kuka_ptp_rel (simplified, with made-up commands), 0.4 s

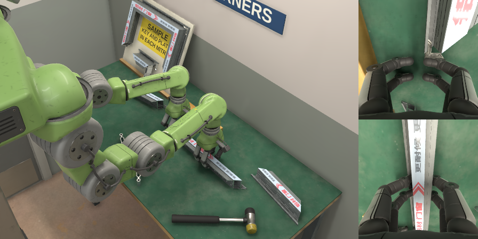R joints -9 12 46 33 144 111 -28, 580 -122 24, 0 0 -100, -100 0 0, 14, tips 18 -14 146, 18 16 146, -18 16 146, -18 -15 146. L joints -11 30 23 32 32 -103 43, 614 93 -1, 0 0 -100, -100 0 0, 17, tips 18 16 130, 18 -16 131, -18 -17 130, -18 17 130. Torso joints 791. Base. Camera -118 -808 1119, 47 57 -68, 77 -63 0

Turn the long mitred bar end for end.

R: PTP_REL {A1 -0.01, A2 0.05, A3 -0.04, A4 -0.03, A5 0.00, A6 -0.01, A7 0.02}
R: GRIP(0.0)
L: PTP_REL {A1 -1.19, A2 1.14, A3 -0.76, A4 -0.94, A5 -0.33, A6 0.74, A7 0.85}
L: GRIP(17.7)
